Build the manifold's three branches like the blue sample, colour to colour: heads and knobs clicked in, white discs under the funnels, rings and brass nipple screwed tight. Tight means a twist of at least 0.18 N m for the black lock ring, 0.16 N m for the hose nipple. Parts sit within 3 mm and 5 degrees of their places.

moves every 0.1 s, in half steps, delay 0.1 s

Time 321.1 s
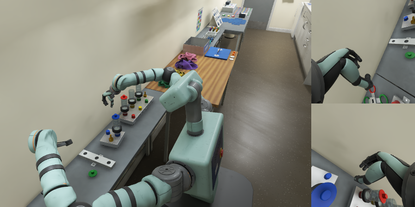C534 R431686520501600501415500553027t513519605i518559605m504560606e520642537 L393673406500600500563500422029t513489591i513432592m505464562e447646328

R468518401498482501500
R477530402500484500500
R484538404500484500500
R491546406498484501500
R494550409498482501500
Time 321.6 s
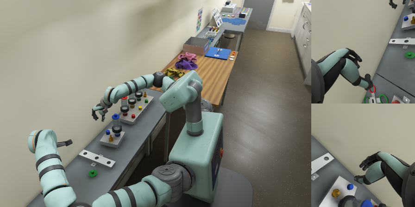C534 R422693493501600501408500539027t513519605i518559605m504560606e506646526 L393673406500600500563500422029t513489591i513432592m505464562e448646328

R496552410499484503500
R496552410499484503500
R496552408498484501500
R496552408500484500500
R496552408500484500500
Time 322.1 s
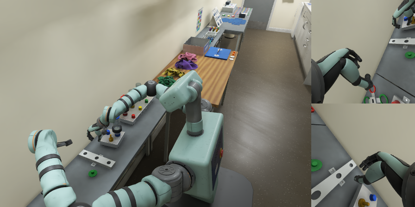C534 R420708467500600500403500524027t513519605i518559605m504560606e495654515 L393673406500600500563500422029t513489591i513432592m505464562e448646328

R495550411498484501500
R497548418498484501500e475534445
R498542433499486503500
R499534454499492503500
R502524474500496500500
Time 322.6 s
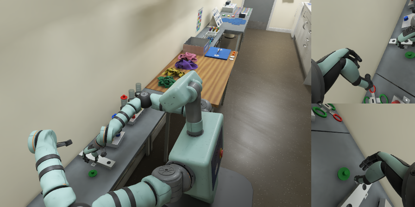C534 R418722444500600500400500509027t513519605i518559605m504560606e487664500 L393673405500600500563500422029t513489591i513432592m505464562e447646328

R503512490500498500500
hold
hold
hold
hold
